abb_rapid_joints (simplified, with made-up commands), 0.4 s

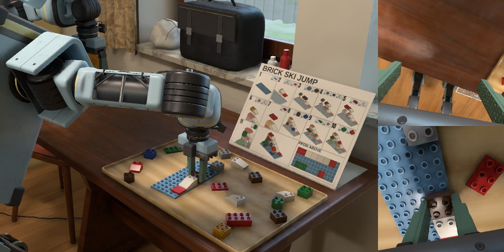R joints -36 103 40 114 84 -65 40, 404 -435 30, 0 -1 -100, -7 -100 1, 30. L joints 129 19 -85 106 102 -96 87, 431 31 245, 0 0 -100, 0 -100 0, 110. Torso joints 379. Base. Camera -591 -1144 711, 74 55 -39, 60 -80 2
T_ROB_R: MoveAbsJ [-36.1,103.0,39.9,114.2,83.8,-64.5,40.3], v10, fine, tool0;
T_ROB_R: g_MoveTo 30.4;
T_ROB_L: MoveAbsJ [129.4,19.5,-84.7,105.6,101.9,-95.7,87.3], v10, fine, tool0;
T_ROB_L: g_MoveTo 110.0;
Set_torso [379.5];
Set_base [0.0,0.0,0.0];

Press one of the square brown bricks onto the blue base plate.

T_ROB_R: MoveAbsJ [-36.2,103.0,39.9,114.1,83.8,-64.5,40.3], v10, fine, tool0;
T_ROB_R: g_MoveTo 42.4;
Set_base [-0.1,0.0,0.0];
